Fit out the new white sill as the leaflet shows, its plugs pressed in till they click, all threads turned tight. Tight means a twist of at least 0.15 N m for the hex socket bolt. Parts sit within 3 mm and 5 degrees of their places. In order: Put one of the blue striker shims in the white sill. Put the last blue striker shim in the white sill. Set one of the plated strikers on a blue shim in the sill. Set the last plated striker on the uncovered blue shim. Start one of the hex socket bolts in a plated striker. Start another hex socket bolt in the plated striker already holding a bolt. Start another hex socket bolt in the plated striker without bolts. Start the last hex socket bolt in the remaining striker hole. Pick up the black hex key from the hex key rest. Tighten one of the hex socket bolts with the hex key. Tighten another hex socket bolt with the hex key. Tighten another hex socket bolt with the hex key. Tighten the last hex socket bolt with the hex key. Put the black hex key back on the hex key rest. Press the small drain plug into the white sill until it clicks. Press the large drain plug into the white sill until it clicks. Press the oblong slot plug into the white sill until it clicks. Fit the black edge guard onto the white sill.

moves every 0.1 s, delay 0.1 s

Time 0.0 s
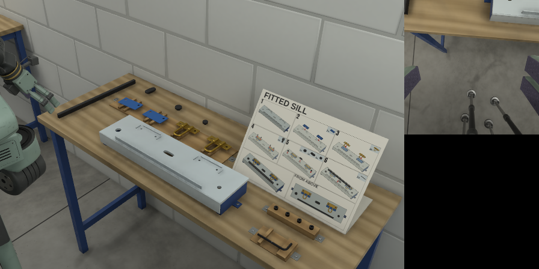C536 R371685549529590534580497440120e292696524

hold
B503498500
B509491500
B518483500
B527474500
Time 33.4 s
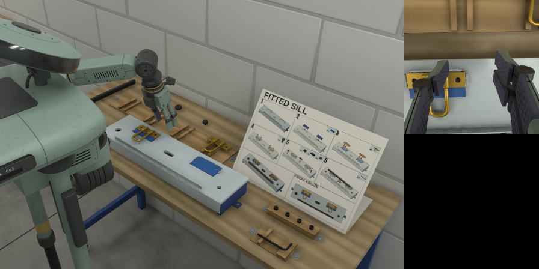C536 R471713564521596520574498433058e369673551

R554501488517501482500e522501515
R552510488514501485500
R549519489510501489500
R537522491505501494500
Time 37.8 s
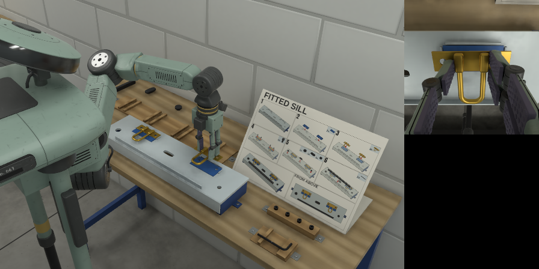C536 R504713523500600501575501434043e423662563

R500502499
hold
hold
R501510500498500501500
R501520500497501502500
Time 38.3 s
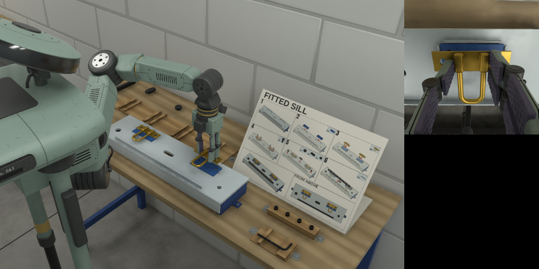C536 R504714523500600500576500435043e424663564

R501522501
R500517500
R500509499
R500503500
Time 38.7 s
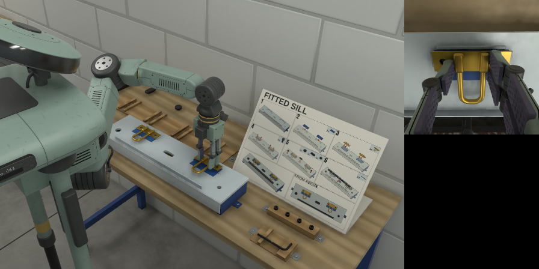C536 R504722523498600497575500434043e425667565

hold
hold
R500500500499500500511
hold
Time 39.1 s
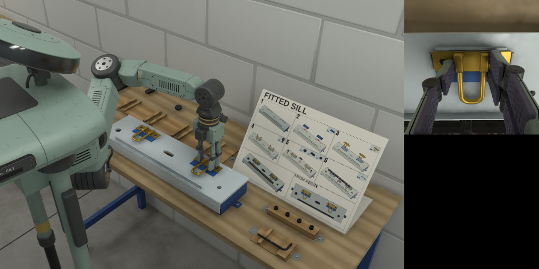C536 R504723523498600497575500434043e425667565

hold
hold
hold
hold
R501489499
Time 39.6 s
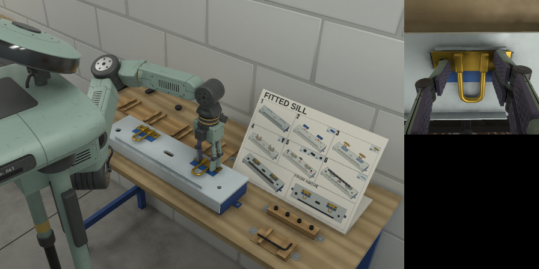C536 R504723523498600497575499434054e425668565

R503479498501500499470
R511476492502500496500
R520483485502500493500e515495497
R532490477503500489500e526508501
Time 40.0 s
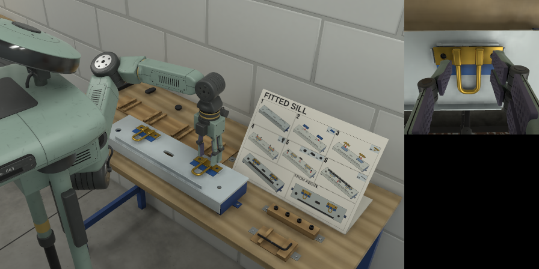C536 R506717521501600498575498434047e426664564

R540495471504499486500e535509499
R546498466504499487500e542500492
R549499463503500489500e551505489
R551500461502500495500e562507482
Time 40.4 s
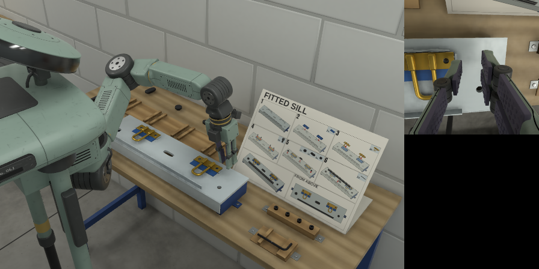C536 R521714510517598503575489434024e440666563

R551501461500500502500
R548502464498500509500
R545503465497500512500
R538511471497500512500
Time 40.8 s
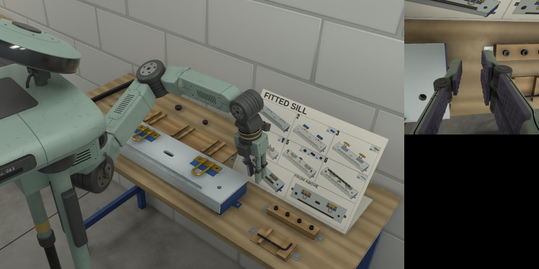C536 R540714496518598504574489434024e466666552

R530519476498500510500
R518528486499500506500
R508533494499500503500
R502531499
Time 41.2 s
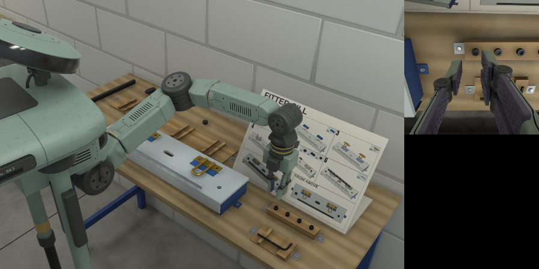C536 R555721484501600501575500434024e483670539

R500524500
R500513501
hold
hold
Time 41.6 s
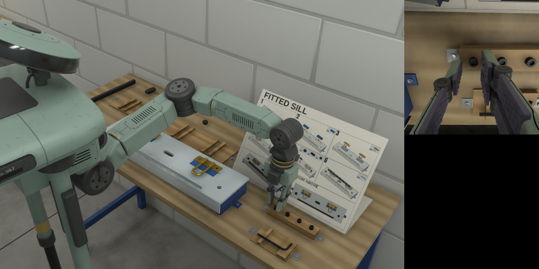C536 R555731483500600500575500434024e485675539

hold
hold
hold
R500504499
R501508499
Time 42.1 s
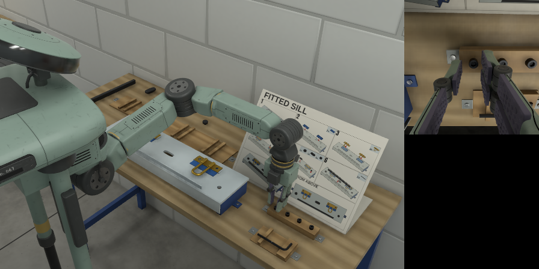C536 R555731483500600500575500434024e484675540

R501510499501500500500
R501509500
hold
R500502500
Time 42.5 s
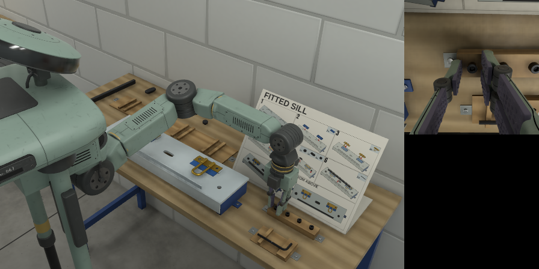C536 R556734483500600501575500434024e485676539

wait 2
R500499500500500500500
R500497500499500500476
hold
R500498500500500500500
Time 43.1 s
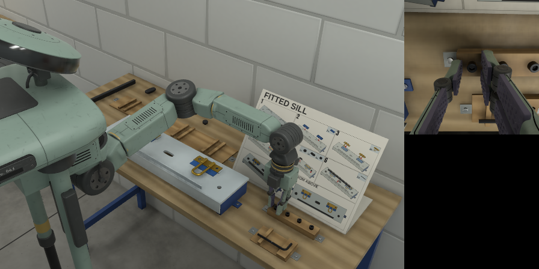C536 R556734483500600500575500434022e485676540

hold
R500500500
hold
hold
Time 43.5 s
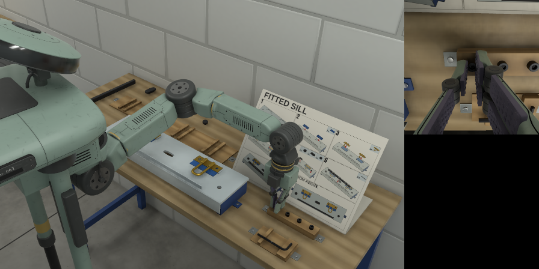C536 R556733483500600500575500434009e485676540

hold
hold
hold
R500486500
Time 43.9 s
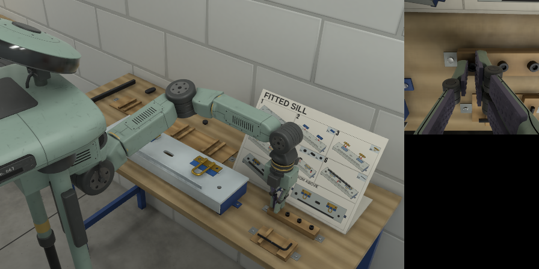C536 R556734483500600500575500434009e485676540

R499472501e498490498
R494457505501497499500e493482500
R488452510502492497500
R477460519503486495500
